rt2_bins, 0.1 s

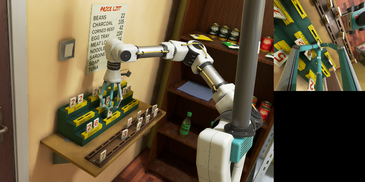R 626 -26 107, -5 -1 -100, -66 75 3, 2, tips 0 -7 198, 8 4 199, -5 2 198. Base. Camera -80 733 711, 54 -72 -43, -74 -65 17

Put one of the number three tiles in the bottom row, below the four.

0 128 128 126 126 128 129 252 128 128 128 128 128 128 128 128 128 128 128 128
